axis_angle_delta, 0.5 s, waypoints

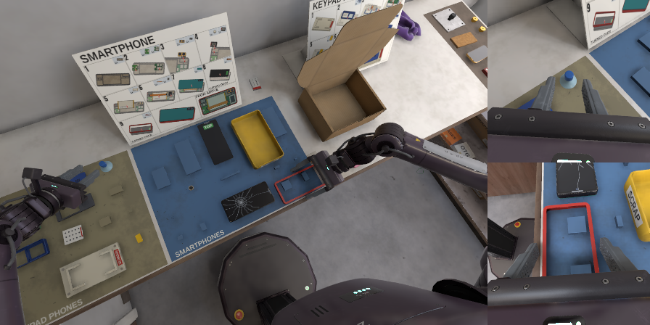R 386 -137 21, -10 70 -71, 99 14 0, 92. L 590 488 79, 64 -40 -66, -53 -85 0, 40. Base. Camera 296 164 764, 27 -17 -95, -30 -95 9

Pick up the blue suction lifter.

right position: 0.0 1.7 2.2
left position: 1.6 -1.0 -2.0; rotation: 0.29 0.87 0.39 1.2
base: 0.0 0.0 0.0
